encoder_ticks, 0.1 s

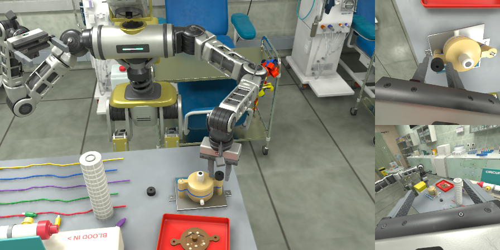R joints 35 41 35 140 -80 89 9, 326 -223 399, 65 75 -13, 75 -66 1, 110. L joints 80 41 -75 73 -100 96 10, 542 276 91, 0 0 -100, -35 -93 0, 39. Torso joints 435. Camera 1296 166 867, -79 2 -61, 3 100 -2
2448,2515,2445,3636,1141,3066,2152,110,2960,2517,1191,2879,915,3136,2157,39,435

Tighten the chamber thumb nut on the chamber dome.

2448,2515,2445,3636,1141,3066,2152,110,2950,2515,1208,2878,905,3143,2496,39,435
